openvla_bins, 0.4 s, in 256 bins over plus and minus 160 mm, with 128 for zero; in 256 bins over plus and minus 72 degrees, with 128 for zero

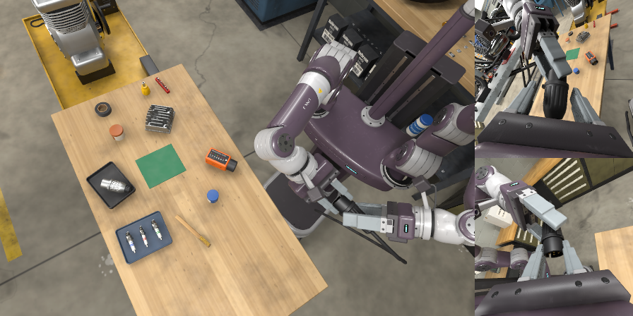R 234 99 685, 72 57 41, -67 73 15, 35. L 258 127 676, -90 -4 44, 44 -16 88, 68. Base. Camera 1060, 9 -41 -91

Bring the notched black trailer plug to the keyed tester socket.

128 128 128 125 124 129 1 137 136 124 131 131 127 184 128 128 128
